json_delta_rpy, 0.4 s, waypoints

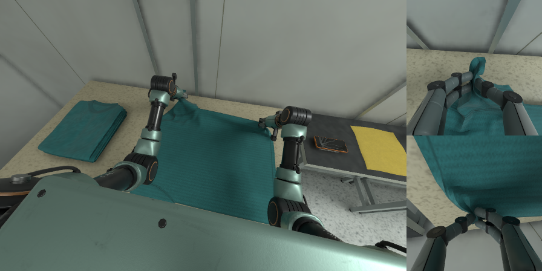R 611 -207 64, 49 10 -87, -3 99 10, 0, tips 0 -8 143, 12 9 145, -12 8 144. L 686 258 102, 62 -1 -79, 0 -100 1, 1, tips 0 8 142, 12 -11 145, -12 -10 145. Base. Head 12 57. Camera 123 14 648, 53 11 -84, 20 -98 0

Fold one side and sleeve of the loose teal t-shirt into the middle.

{"right": {"position": {"x": -14.4, "y": 0.1, "z": 5.6}, "rotation": {"roll": 0.7, "pitch": -2.1, "yaw": 0.0}, "thumb": {"thumb_x": 0.0, "thumb_y": 21.5, "thumb_z": -13.0}, "index": {"index_x": 0.0, "index_y": -18.8, "index_z": -9.3}, "middle": {"middle_x": 0.0, "middle_y": -17.8, "middle_z": -9.0}}, "left": {"position": {"x": -32.4, "y": -0.4, "z": 18.4}, "rotation": {"roll": -0.6, "pitch": -4.7, "yaw": 0.1}, "grip": 0.00, "thumb": {"thumb_x": 0.0, "thumb_y": -21.0, "thumb_z": -12.3}, "index": {"index_x": 0.0, "index_y": 19.7, "index_z": -10.0}, "middle": {"middle_x": 0.0, "middle_y": 18.6, "middle_z": -9.0}}, "base": {"forward": 0.1, "left": 0.0, "turn_left": 0.0}}
